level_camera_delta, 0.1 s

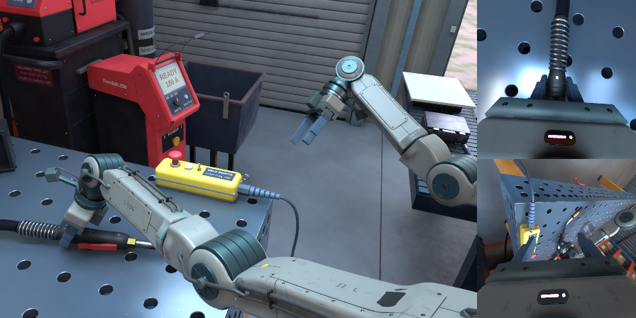R 185 484 914, -57 68 -47, 15 -47 -87, 85. L -345 654 718, -48 88 5, 10 0 100, 37. Camera 682, 3 52 86, 100 -6 0

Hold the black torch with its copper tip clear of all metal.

R502499499500500500499 L526461508503496494463
